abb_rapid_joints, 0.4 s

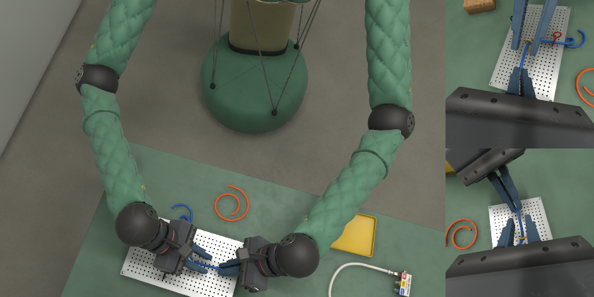R joints 55 27 -38 83 -104 77 -46, 960 -106 885, 25 65 -72, 97 -21 14, 22. L joints 57 15 -43 75 -106 74 -62, 968 -57 863, 17 -70 -70, -95 7 -29, 5. Torso joints 572. Camera 1021 -61 1836, -34 -3 -94, -10 99 1
T_ROB_R: MoveAbsJ [54.6,26.7,-38.0,82.7,-104.1,77.4,-46.0], vmax, fine, tool0;
T_ROB_R: g_MoveTo 22.3;
T_ROB_L: MoveAbsJ [57.4,14.9,-43.0,74.8,-105.8,74.3,-62.0], vmax, fine, tool0;
T_ROB_L: g_MoveTo 4.7;
Set_torso [572.1];

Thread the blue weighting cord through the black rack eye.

T_ROB_R: MoveAbsJ [56.1,23.5,-40.5,80.5,-106.5,76.4,-47.4], vmax, fine, tool0;
T_ROB_L: MoveAbsJ [56.9,18.5,-41.5,76.2,-104.3,74.2,-65.4], vmax, fine, tool0;
T_ROB_L: g_MoveTo 0.1;
